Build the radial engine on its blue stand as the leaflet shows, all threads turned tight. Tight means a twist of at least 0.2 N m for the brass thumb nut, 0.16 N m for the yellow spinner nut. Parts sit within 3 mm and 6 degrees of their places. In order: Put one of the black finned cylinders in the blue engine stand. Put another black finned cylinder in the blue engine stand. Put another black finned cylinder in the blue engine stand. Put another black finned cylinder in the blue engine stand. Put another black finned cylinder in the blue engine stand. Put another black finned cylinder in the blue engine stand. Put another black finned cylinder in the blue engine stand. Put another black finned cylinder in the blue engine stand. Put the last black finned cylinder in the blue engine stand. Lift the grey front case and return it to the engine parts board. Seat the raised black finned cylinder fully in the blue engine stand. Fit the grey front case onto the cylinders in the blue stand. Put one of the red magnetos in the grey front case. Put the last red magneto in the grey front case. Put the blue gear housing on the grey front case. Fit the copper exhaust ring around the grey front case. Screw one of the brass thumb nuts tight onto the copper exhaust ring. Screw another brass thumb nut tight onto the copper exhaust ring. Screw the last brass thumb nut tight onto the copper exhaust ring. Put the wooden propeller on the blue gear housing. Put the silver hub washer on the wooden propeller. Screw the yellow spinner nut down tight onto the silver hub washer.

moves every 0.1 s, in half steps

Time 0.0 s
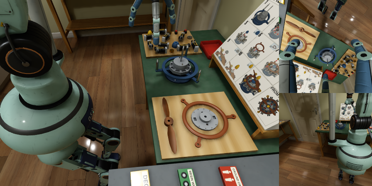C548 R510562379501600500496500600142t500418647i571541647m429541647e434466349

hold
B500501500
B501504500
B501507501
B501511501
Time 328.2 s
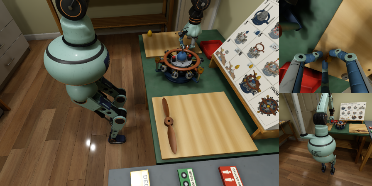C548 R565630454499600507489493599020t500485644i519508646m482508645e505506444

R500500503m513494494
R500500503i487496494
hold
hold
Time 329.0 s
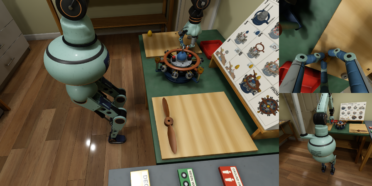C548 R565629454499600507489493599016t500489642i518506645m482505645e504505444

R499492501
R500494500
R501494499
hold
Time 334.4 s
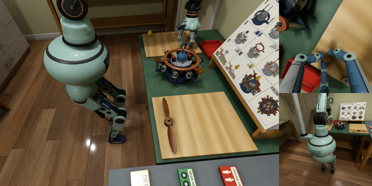C548 R564627455501599486489514598017t500489642i518505645m482505645e502504451

R496502507463500496500
R495502509463500496500
R496504510463500496500
R498504509463500496500
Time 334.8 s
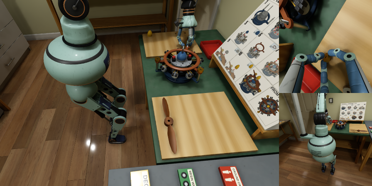C548 R564627456504592460490540591017t500489642i518505645m482505645e503508460

R496504507462500495500
R498504509462500495500
R496504510463500496500
R496504510463500496500
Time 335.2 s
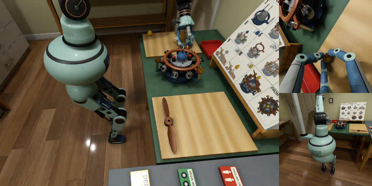C548 R563628458507575434492567574017t500489642i518505645m482505645e505517470

R498504509463500496500
R496504507463500496500
R496504507464498494500
R498504509469498496500
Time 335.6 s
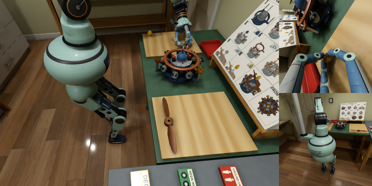C548 R562628459509555417494584554017t500489642i518505645m482505645e506528479

R497504506476500497500
R497504503483500498500
hold
hold
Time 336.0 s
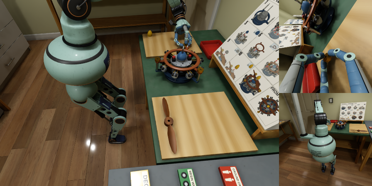C548 R562628459510546412495589545017t500489642i518505645m482505645e507535482

hold
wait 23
R500504500
R500508500
hold
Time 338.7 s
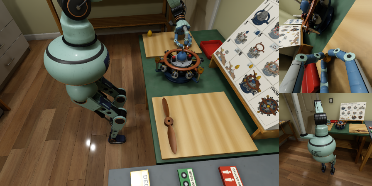C548 R562629459510546412495589545017t500489642i518505645m482505645e507536482

R500504500
R500504500
R500504500
R500504500
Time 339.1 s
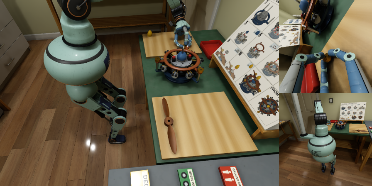C548 R562630459510546412495589545017t500489642i518505645m482505645e507536482

R500504500
R500504500
hold
R500502500
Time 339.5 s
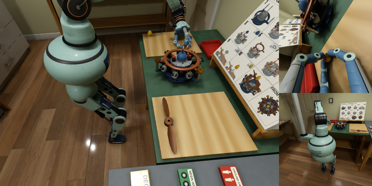C548 R562631459510546412495589545016t500489642i518505645m482505645e507537482

hold
hold
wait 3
Ri489498495m511498495
Rt500494502i495501498m505501498
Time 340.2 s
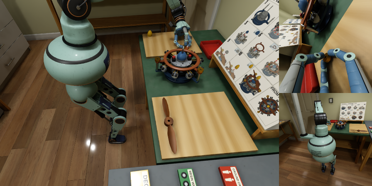C548 R562631459510546412495589546016t500489642i518505645m482504645e507537482

Rt500486504i504506501m496506501
R499500501t500484504i508508502m492508502
Ri508509502m492509502
Rt500494501i508510502m492509502
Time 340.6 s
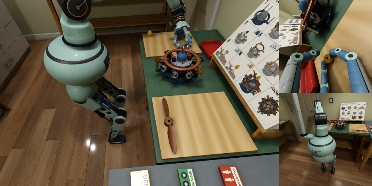C548 R562631459510546412495589545030t500475646i521507645m479507645e507537482

Ri507510502m493510502
Ri507511502m494510502
Ri507511502m494511502
R500504503i507512502m494512502
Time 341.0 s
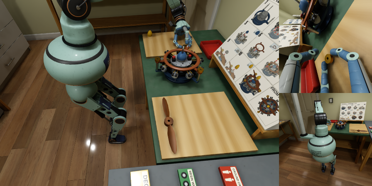C548 R562630459510546412496589546037t500471647i523510646m476510646e507536482

R500504503499500501500i507513502m494512502
R500504503i507513502m494512501
R499504504m494512501
R499504504i507512501
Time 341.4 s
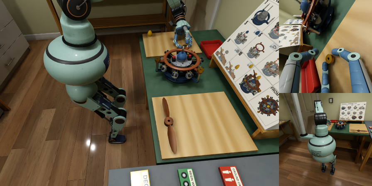C548 R562629459510545411495589545040t500471647i525513646m476513646e507536482

R500504506i506511501m494511501
R500502506
R499502504
R499502504
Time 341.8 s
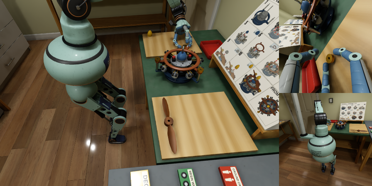C548 R562629460510545411495589545045t500471647i527517647m473516646e507536482

R499500504i503508501m497508501
R499500504i503507501m497507501
R499500504i502505501m498505501
R500500503i501504501m499504501
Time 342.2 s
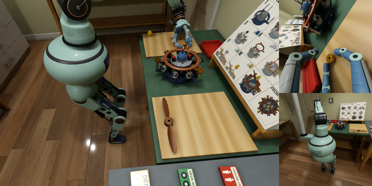C548 R562628460510545411495589545048t500471647i528519647m472519647e507536482

Ri500502501m500503501
Ri499501501m500501501
Ri499500501m501500501
Ri498499500m501499500
Ri498498499m502499500
R500498500i497498499m502498499
R499490499i498497499m502498499
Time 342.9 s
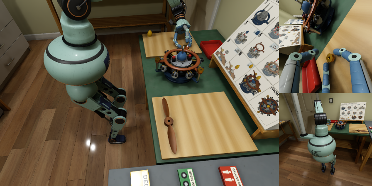C548 R562628460510545411495589545046t500471647i527518648m473518648e507535482

R499484499i499497499m501497499
R500480500
R501484501
R500492500
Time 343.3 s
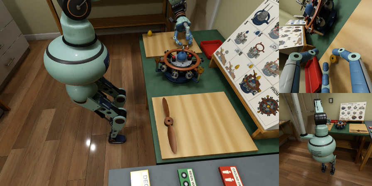C548 R562625460510545411495589545043t500471647i525515647m474515647e506532482

hold
hold
R500484500504500501500t500502500i498499500m502498500
R500472500509500502500t500504499i496497499m505497499
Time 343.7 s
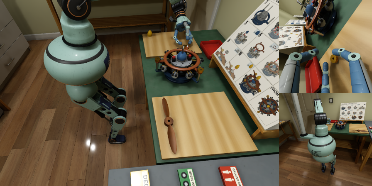C548 R562624460509546412495589545043t500471647i525515647m474515647e506531481

R500476500516498504500t500501500i500499500m501499500
R499490499524498506500i499500500m501500500
R500498497532498510500t500499500
R500498497534496510500
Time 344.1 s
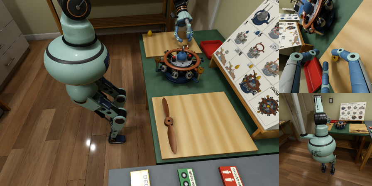C548 R562620460509558419491581558038t500473647i524514646m477513647e504520477

R500498497536496508500
R498498496536496508500
R500498497537496510500
R500498497537496510500
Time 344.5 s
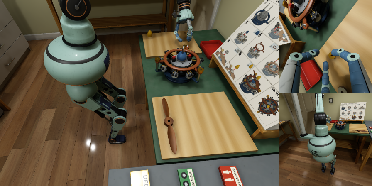C548 R562620460507578437484563576038t500473646i523514646m477514647e501510469

R500498497536496508500
R500498497537494507500
R500498497536494506500
R498498496536496506500
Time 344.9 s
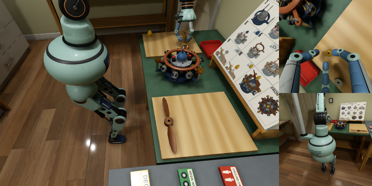C548 R562620460504593464477536590038t500473646i523514646m477514647e499503460

R500498497537494507500
R500500497536494506500
R500500497533494506500
R500500497530494506500
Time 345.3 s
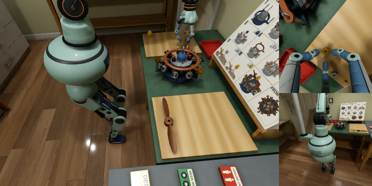C548 R561620460501599489472511595038t500473646i523514646m477514647e498499452

R501498499521496503500
R501498499513498501500
R500500500
R500502500503500500500
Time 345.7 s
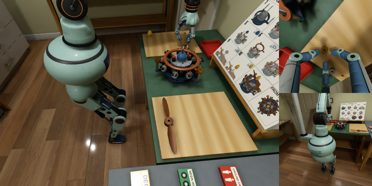C548 R562620460500600499470501595038t500473646i523514646m477514647e498498449

hold
hold
R501504496
R504512493
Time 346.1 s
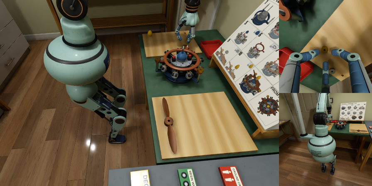C548 R562620460500600500470500595038t500473646i523514646m477514647e499498449

R504524496
R503532500
R500536500
R500534500t500505500i496497500m504497500
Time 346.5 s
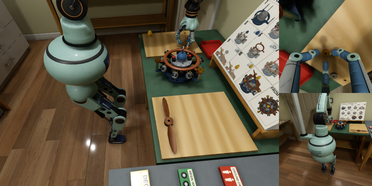C548 R562626459500600500470500595038t500473646i523514646m477514647e502502449

R500526500t500510500i492495500
R500516500i496497500m504497500
R500506500t500504500i496497500m505497500
R500502500i500499500
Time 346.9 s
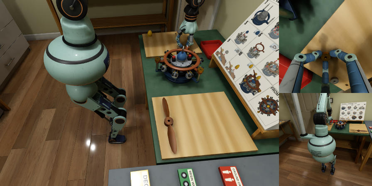C548 R562631459500600500470500595025t500481647i518511647m481511647e503504449

Rt500503499i496498499m503498499
Rt500509496i489494495m509495495
Rt500514494i483490491m515492491
Rt500515493i482489489m517490490
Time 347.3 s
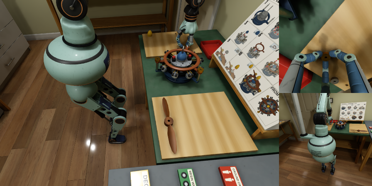C548 R562631459500600500470500595020t500483646i516510646m484509646e503505449

R500498500i481489489
R499486499500498500500t500514493m516490490
R498470493500494500500t500515493i481489489m517489490
R495446473500474500500t500515492i480489488
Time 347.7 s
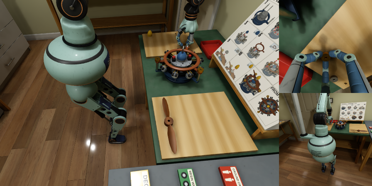C548 R562628459500600500468500595019t500483646i516509646m484509645e502503449

R492426449500452500500t500516492m518489489
R488416427500430500500t500517491i479487487m520489488
R485418416500416500500t500519490i477486485m522488486
R484436414499414501500t500519489i477485484m523488485
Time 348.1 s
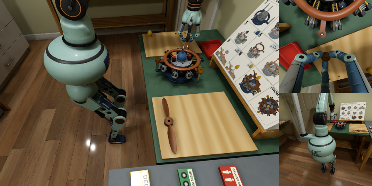C548 R560611444501600500427501568019t500483646i515509646m484508645e493491441

R487462423499422501500
R492492444499444501500
R496514466500468500500
R498516485500486500500
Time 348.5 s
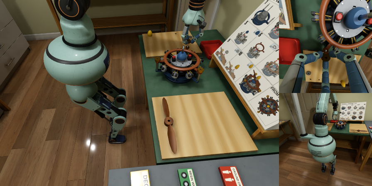C548 R557607431500600500405500532019t500484645i515509646m484509645e490489436

hold
hold
hold
R503504503
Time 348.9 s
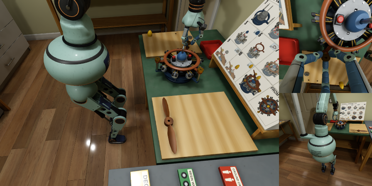C548 R557608431500600500405500530019t500484645i515509646m484509645e490489436

R503508503
R501510501
R500512500
R500510500
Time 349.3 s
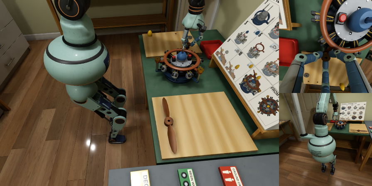C548 R558611431500600500405500530019t500484645i515509646m484509645e492490436

R500508500
hold
hold
R500502500500546500500t500522488i472483480m526484482
R501502499500592500500t500526484i467480473m531481476
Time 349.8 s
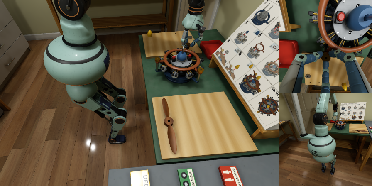C548 R558611431500600500406501535019t500484645i516509646m485509645e492491436

R500502497500608500500t500527483i466480472m531480475
R500502497500612500500
R500502497500612500500i467480473
R499502499500610500500
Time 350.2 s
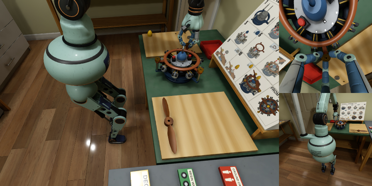C548 R557611431500600500469500595018t500485645i515510645m484509645e492491436

R497502497499610501500
R497502497499610501500
R497502497500610500500
R497502497500610500500
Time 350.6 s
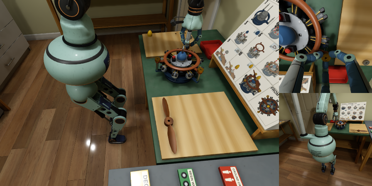C548 R557611431500600500549500587018t500485645i515510645m484509645e492490435

R496502499500612500500t500525484m531481476
R496502499500610500500
R496502499499610501500
R497502500499610501500
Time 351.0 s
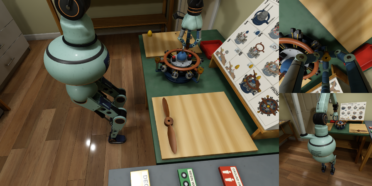C548 R557611431501600500598499521018t500485645i515510645m485510645e491490436

R497502500500610500500
R497502500500612500500
R497502500500612500500i466480472m531481475
R496502502500608500500
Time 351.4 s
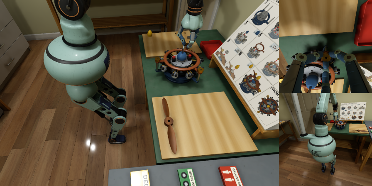C548 R557611431501600500587499451018t500485645i516509645m485509645e491490436

R497502500500608500500
R499502501499612501500
R499502501499610501500
R499502501500610500500t500526483i465480471m531480475
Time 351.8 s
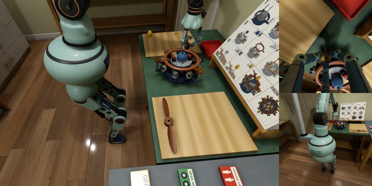C548 R557611432501600499523499403018t500485645i515510645m485510645e491490436

R499502501500610500500
R500502500500610500500
R500502500500610500500
R500502500500610500500
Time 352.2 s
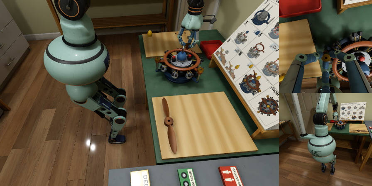C548 R558611432501600499435500424018t500485645i515510645m485509645e492491436

R500502500500610500500
R500502500500604500500t500520488i473483480m525485483
R500502500500564500500t500507497i490494495m509494496
R500500500500514500500t500499500i501500500m499500500
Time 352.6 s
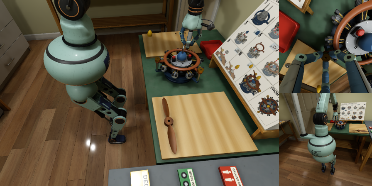C548 R558611431501600499402501482019t500484645i516510646m485509645e492491436

R497498500500454500500t500497500i502502500m497501500
R496496499500406500500t500496500i503503500m496502500
R497498497500386500500t500492500i507503500m493505500
R499500499500384500500t500491501m494504501
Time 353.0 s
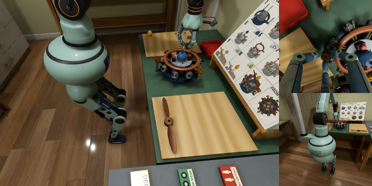C548 R557611431501600499419500441027t500479646i518512646m481510645e491490436

R500500500501382501500t500493501m496502501
R500500500501384501500t500498501i502501501m499501501
R500500500500384500500
R500500500500384500500
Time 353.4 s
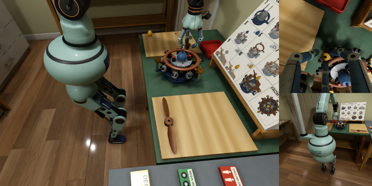C548 R557611431501600500506500400039t500472647i524514647m476514647e491490436

R500500500500382500500
R500500500500382500500
R500500500500382500500
R500500500501382501500
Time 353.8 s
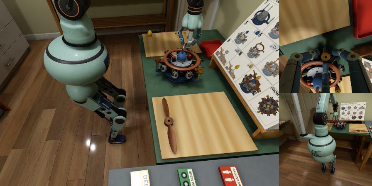C548 R557611431501600500574499433039t500473647i524514647m476514647e491490436

R500500500501382501500
R500500500500384500500
R500500500500384500500
R500500500500384500500
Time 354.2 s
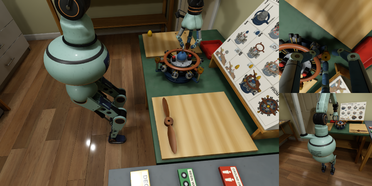C548 R557611431501600500596500527039t500473647i524514647m476514647e491490436

R500500500500384500500
R500500500500382500500
R500500500500382500500
R500500500500382500500
